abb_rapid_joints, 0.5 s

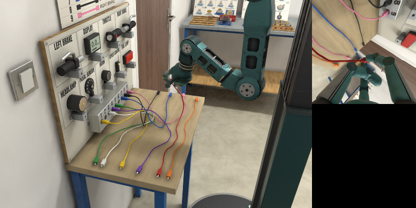R joints 14 -11 133 -2 -112 36, 377 -142 974, 52 -55 -65, 37 -54 75, 21, tips 0 29 103, 12 7 150, -12 7 150. Torso joints 778. Base. Camera 116 970 1511, 25 -83 -50, -96 -29 0
MoveAbsJ [14.4,-11.0,132.7,-2.1,-111.8,35.5], vmax, fine, tool0;
g_MoveTo 21.2;
Set_thumb [0.0,28.8,103.3];
Set_index [12.0,7.0,150.4];
Set_middle [-12.1,7.0,150.3];
Set_torso [778.0];
Set_base [0.0,0.0,0.0];

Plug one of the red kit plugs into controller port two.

MoveAbsJ [-3.6,-8.1,130.7,-1.9,-111.6,31.5], vmax, fine, tool0;
g_MoveTo 6.4;
Set_index [-0.6,-0.8,142.8];
Set_middle [0.5,-0.8,142.7];
Set_base [0.2,0.0,0.0];
